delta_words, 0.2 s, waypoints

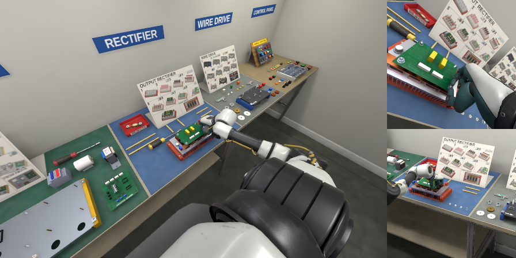R 64 617 537, -5 100 7, -59 -8 80, 1, tips 17 34 107, 18 56 108, 6 44 66, -10 41 60, -21 41 54. Base. Head -40 48. Camera 699, 0 74 67, 100 0 0

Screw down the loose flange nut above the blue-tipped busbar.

R right 1 down 1 near 1 cw 23 close 1t501511494i502491495m500500499r499501498l500500500 B500500500
